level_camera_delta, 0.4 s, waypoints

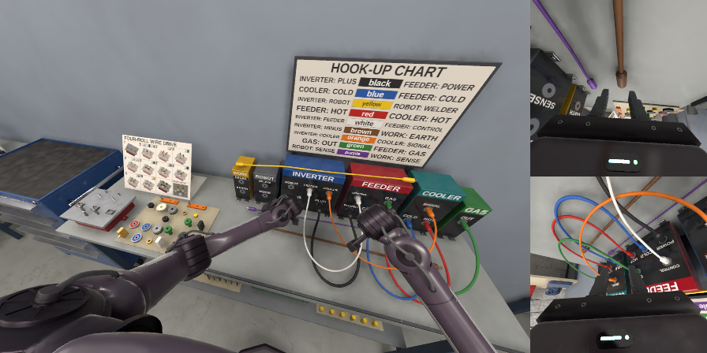R 376 505 314, 56 74 36, -53 -1 85, 36. L -27 661 469, -58 76 28, -37 6 -93, 36. Base. Camera 1607, 0 66 75, 100 0 0

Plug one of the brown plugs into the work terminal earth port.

R500500500500500500501 L481551506495485505495 B500500500
